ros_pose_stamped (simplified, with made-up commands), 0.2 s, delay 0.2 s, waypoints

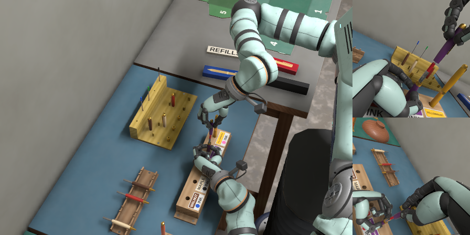R 412 28 1023, 1 6 -100, 95 31 3, 2, tips 13 33 104, 17 45 105, 3 48 105. L 418 21 916, 5 -97 -23, -100 -5 1, 0, tips 15 -29 90, 16 -47 92, 5 -37 54. Base. Camera 319 777 1999, 15 -60 -78, -97 -24 0
right_pose: {position: {x: 0.4121, y: 0.0283, z: 1.0229}, orientation: {x: -0.588, y: -0.808, z: -0.030, w: 0.013}}
right_gripper: {position: 0.0016}
right_thumb: {thumb_x: 0.0126, thumb_y: 0.0327, thumb_z: 0.1043}
right_index: {index_x: 0.0174, index_y: 0.0453, index_z: 0.1051}
right_middle: {middle_x: 0.0032, middle_y: 0.0485, middle_z: 0.1052}
left_pose: {position: {x: 0.4181, y: 0.0212, z: 0.9157}, orientation: {x: 0.568, y: -0.538, z: 0.449, w: 0.431}}
left_gripper: {position: 0.0002}
left_thumb: {thumb_x: 0.0147, thumb_y: -0.0292, thumb_z: 0.0903}
left_index: {index_x: 0.0157, index_y: -0.0466, index_z: 0.0919}
left_middle: {middle_x: 0.0053, middle_y: -0.0374, middle_z: 0.0542}
base: {forward: 0.0000, left: 0.0000, turn_left: 0.000}

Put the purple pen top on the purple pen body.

right_pose: {position: {x: 0.4136, y: 0.0285, z: 1.0182}, orientation: {x: -0.590, y: -0.807, z: -0.023, w: 0.011}}
right_gripper: {position: 0.0007}
right_thumb: {thumb_x: 0.0116, thumb_y: 0.0372, thumb_z: 0.1027}
right_index: {index_x: 0.0175, index_y: 0.0442, index_z: 0.1046}
right_middle: {middle_x: 0.0035, middle_y: 0.0453, middle_z: 0.1036}
left_pose: {position: {x: 0.4180, y: 0.0211, z: 0.9156}, orientation: {x: 0.568, y: -0.538, z: 0.449, w: 0.431}}
left_gripper: {position: 0.0000}
left_thumb: {thumb_x: 0.0155, thumb_y: -0.0324, thumb_z: 0.0898}
left_index: {index_x: 0.0166, index_y: -0.0430, index_z: 0.0902}
base: {forward: 0.0000, left: 0.0001, turn_left: 0.000}
